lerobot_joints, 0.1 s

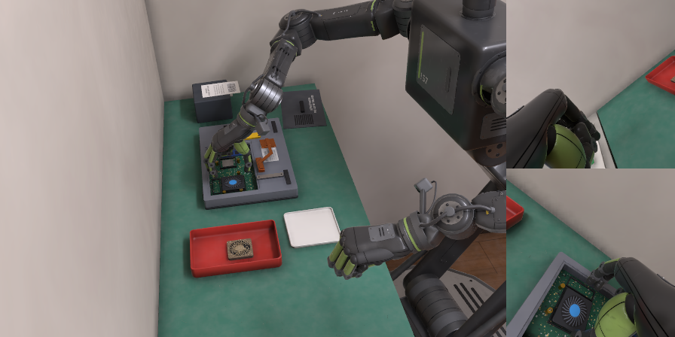R joints 70 43 -87 102 37 -73 78, 542 -181 858, 0 0 -100, 98 -18 0, 66, tips 15 6 124, 23 87 125, 6 88 125, -10 41 66, -22 39 60. L joints 35 98 -53 127 33 -18 58, 447 341 977, 40 -12 -91, -88 25 -42, 0, tips 22 -44 81, 17 -48 125, 6 -44 74, -10 -40 66, -22 -39 60. Torso joints 416. Base. Camera 727 1036 1769, -16 -79 -60, -96 25 -8
{"right_j1.pos": 70.5, "right_j2.pos": 42.8, "right_j3.pos": -86.7, "right_j4.pos": 102.1, "right_j5.pos": 37.3, "right_j6.pos": -72.6, "right_j7.pos": 78.0, "right_grip.pos": 69, "right_thumb_x.pos": 14.6, "right_thumb_y.pos": 6.1, "right_thumb_z.pos": 124.3, "right_index_x.pos": 23.3, "right_index_y.pos": 87.0, "right_index_z.pos": 125.3, "right_middle_x.pos": 6.5, "right_middle_y.pos": 87.6, "right_middle_z.pos": 125.3, "right_ring_x.pos": -9.8, "right_ring_y.pos": 40.6, "right_ring_z.pos": 66.2, "right_little_x.pos": -21.5, "right_little_y.pos": 38.8, "right_little_z.pos": 59.6, "left_j1.pos": 34.9, "left_j2.pos": 97.6, "left_j3.pos": -52.6, "left_j4.pos": 126.7, "left_j5.pos": 33.2, "left_j6.pos": -18.1, "left_j7.pos": 58.2, "left_grip.pos": 0, "left_thumb_x.pos": 21.5, "left_thumb_y.pos": -44.2, "left_thumb_z.pos": 80.7, "left_index_x.pos": 17.5, "left_index_y.pos": -47.7, "left_index_z.pos": 124.5, "left_middle_x.pos": 5.8, "left_middle_y.pos": -43.7, "left_middle_z.pos": 74.1, "left_ring_x.pos": -9.9, "left_ring_y.pos": -40.0, "left_ring_z.pos": 66.2, "left_little_x.pos": -22.4, "left_little_y.pos": -39.0, "left_little_z.pos": 59.7, "t1.pos": 416.0, "forward.pos": 0.0, "left.pos": 0.0, "turn_left.pos": 0.0}

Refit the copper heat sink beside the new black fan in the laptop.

{"right_j1.pos": 70.8, "right_j2.pos": 43.1, "right_j3.pos": -86.5, "right_j4.pos": 102.7, "right_j5.pos": 37.7, "right_j6.pos": -73.1, "right_j7.pos": 77.9, "right_grip.pos": 64, "right_thumb_x.pos": 14.7, "right_thumb_y.pos": 12.1, "right_thumb_z.pos": 124.3, "right_index_x.pos": 23.3, "right_index_y.pos": 81.1, "right_index_z.pos": 125.3, "right_middle_x.pos": 6.5, "right_middle_y.pos": 81.7, "right_middle_z.pos": 125.3, "right_ring_x.pos": -9.8, "right_ring_y.pos": 40.6, "right_ring_z.pos": 66.4, "right_little_x.pos": -21.3, "right_little_y.pos": 39.0, "right_little_z.pos": 60.1, "left_j1.pos": 34.9, "left_j2.pos": 97.6, "left_j3.pos": -52.6, "left_j4.pos": 126.7, "left_j5.pos": 33.2, "left_j6.pos": -18.1, "left_j7.pos": 58.2, "left_grip.pos": 0, "left_thumb_x.pos": 21.9, "left_thumb_y.pos": -45.1, "left_thumb_z.pos": 80.3, "left_index_x.pos": 17.5, "left_index_y.pos": -47.5, "left_index_z.pos": 124.7, "left_middle_x.pos": 5.8, "left_middle_y.pos": -43.7, "left_middle_z.pos": 74.0, "left_ring_x.pos": -9.7, "left_ring_y.pos": -40.2, "left_ring_z.pos": 66.5, "left_little_x.pos": -22.1, "left_little_y.pos": -38.5, "left_little_z.pos": 60.2, "t1.pos": 416.0, "forward.pos": -0.1, "left.pos": -0.1, "turn_left.pos": 0.0}
